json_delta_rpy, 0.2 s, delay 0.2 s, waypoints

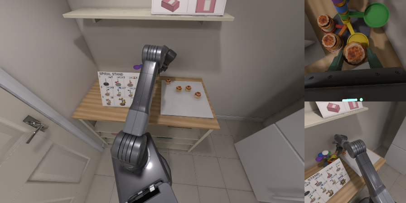R 663 -430 991, 38 32 -87, 64 -77 -1, 54. Base. Head -24 50. Camera -97 -34 1578, 59 -26 -77, -41 -91 0

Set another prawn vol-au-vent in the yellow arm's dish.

{"arm": {"position": {"x": 29.4, "y": 14.5, "z": -5.5}, "rotation": {"roll": -0.1, "pitch": -0.4, "yaw": -2.0}, "grip": 0.48}, "base": {"forward": -0.1, "left": -0.1, "turn_left": 0.0}, "head": {"pan": -0.1, "tilt": -0.1}}
